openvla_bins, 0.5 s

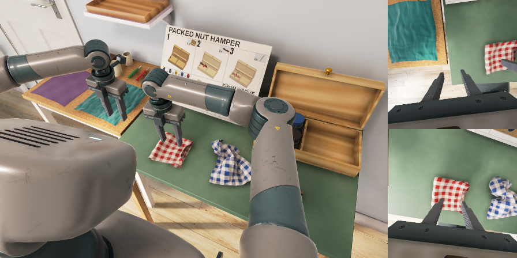R -82 42 924, 10 68 73, 92 21 -33, 56. L -288 -54 946, -1 64 77, 92 31 -25, 52. Base. Camera 1569, -5 -66 -75

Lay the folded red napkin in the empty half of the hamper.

97 124 143 127 128 127 111 63 110 144 123 136 122 104 128 128 128
